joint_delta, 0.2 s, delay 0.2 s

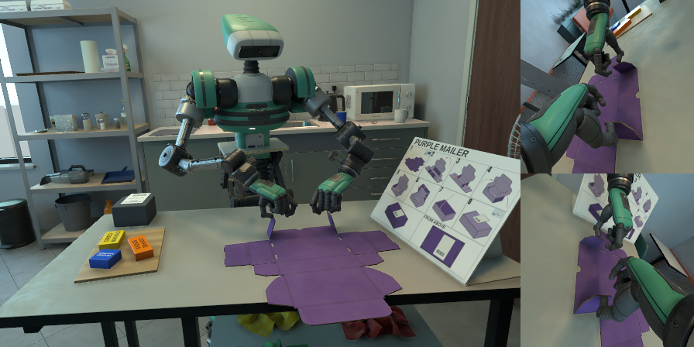R joints 33 27 -35 93 56 -60 -27, 522 -55 60, 7 12 -99, 54 83 14, 22, tips 17 21 108, 16 73 108, 6 43 74, -10 40 66, -22 39 60. L joints 45 29 -43 77 80 -63 -53, 547 84 61, 4 -14 -99, -29 95 -14, 22, tips 17 -21 107, 16 -73 108, 7 -44 75, -10 -40 66, -21 -39 60. Torso joints 284. Base. Camera 1439 -339 456, -94 24 -25, 26 97 -5

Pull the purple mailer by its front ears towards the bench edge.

R499530521528528477498499t500501498i500499500m500500500r500500500l500500500 L509520516505518475493499t500499499i500501500m500501500r500500499l501500500 B500500500
